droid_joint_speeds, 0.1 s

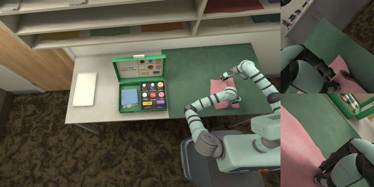R joints 73 32 -39 58 119 -94 -34, 615 -91 62, 0 2 -100, -1 100 2, 1, tips 14 24 105, 18 38 104, 3 38 105. L joints 62 15 -48 101 87 -91 15, 407 -115 62, 0 -2 -100, -1 100 -2, 0, tips 12 -23 104, 17 -37 103, 4 -35 104. Torso joints 184. Base. Camera 37 540 1209, 40 5 -92, -3 -100 -7

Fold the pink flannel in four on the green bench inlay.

[0.04, 0.10, 0.01, 0.14, 0.09, -0.08, 0.15, 1.00, 0.000, 0.000, 0.000, 0.000, 0.000, 0.000, 0.000, 0.000, 0.000, 0.13, 0.01, 0.01, 0.06, 0.10, -0.08, 0.17, 1.00, 0.000, 0.000, 0.000, 0.000, 0.000, 0.000, 0.000, 0.000, 0.000, 0.000, 0.000, 0.000, 0.00]
